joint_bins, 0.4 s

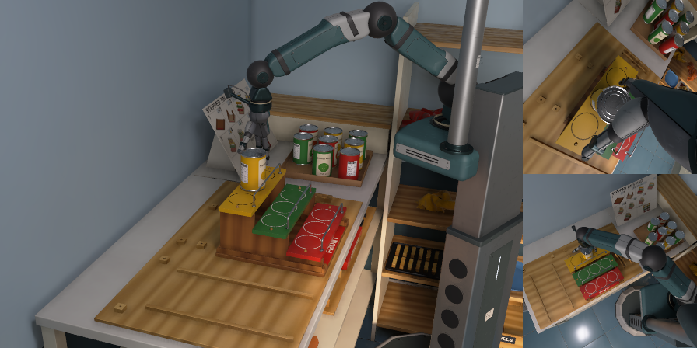R joints -60 45 74 61 127, 362 551 277, -23 55 -80, 30 -74 -60, 96, tips 20 -13 123, 26 141 99, 4 146 109. Torso joints 805. Base. Camera -896 1641 969, 68 -61 -41, -67 -75 1

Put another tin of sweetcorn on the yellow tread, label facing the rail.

149 99 163 122 92 255 128 128 128 128 128 128 128 128 128 128 128 128 128
